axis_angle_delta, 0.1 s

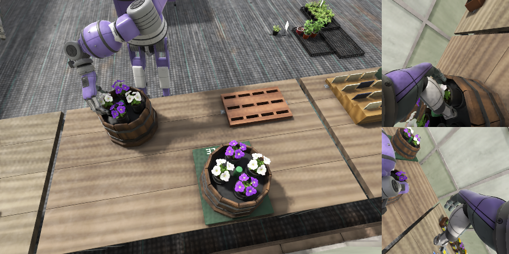R 482 -251 504, 18 -33 -93, 87 49 0, 77, tips 15 1 124, 21 93 125, 4 92 125, -13 93 122. L 519 -45 183, 1 38 -93, -100 2 0, 76, tips 15 -1 125, 21 -92 125, 4 -93 126, -13 -92 122. Base. Camera 1009 378 838, -51 -6 -86, -6 100 -3

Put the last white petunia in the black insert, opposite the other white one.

right position: 0.0 0.0 0.0; gripper: 7.7; thumb: 0.0 -0.1 0.0; index: 0.0 0.1 0.0; middle: 0.0 0.0 0.0; ring: 0.0 0.0 0.0
left position: 0.0 -1.1 2.7; gripper: 7.6; thumb: 0.0 0.1 0.0; index: 0.0 0.0 0.0; middle: 0.0 0.0 0.0; ring: 0.0 0.0 0.0
base: 0.0 0.0 0.0
